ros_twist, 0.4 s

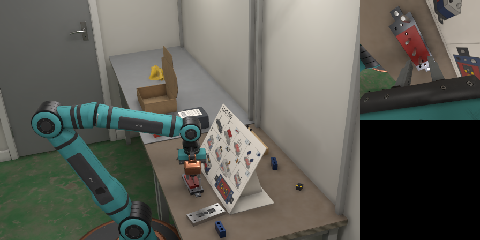R 328 6 62, 0 0 -100, 100 2 0, 36. Base. Camera 360 -1512 1108, -4 89 -46, 100 1 -6

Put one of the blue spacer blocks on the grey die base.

twist: {linear: {x: 0.048, y: 0.014, z: 0.118}, angular: {x: 0.00, y: 0.00, z: 0.00}}
gripper: {position: 0.036}
cmd_vel: {linear: {x: 0.000, y: 0.000}, angular: {z: 0.000}}
